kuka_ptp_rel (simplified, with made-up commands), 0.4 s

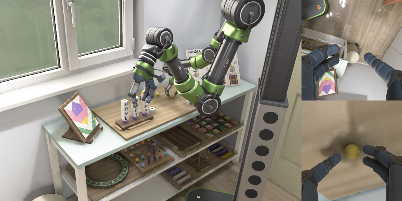R joints 26 12 55 -36 -79 -51, 434 -464 51, 16 -7 -98, 77 63 9, 37, tips 0 -28 145, 12 27 146, -12 26 147. L joints 30 9 140 -25 -110 -159, 387 448 498, 6 4 -100, 39 92 6, 43, tips 0 30 146, 12 -30 146, -12 -29 146. Torso joints 824. Base. Camera 104 1421 1075, 21 -84 -49, -96 -26 3

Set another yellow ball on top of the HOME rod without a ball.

R: PTP_REL {A1 -0.02, A2 1.07, A3 -3.14, A4 -0.28, A5 1.66, A6 1.26}
R: GRIP(37.2)
L: GRIP(42.8)
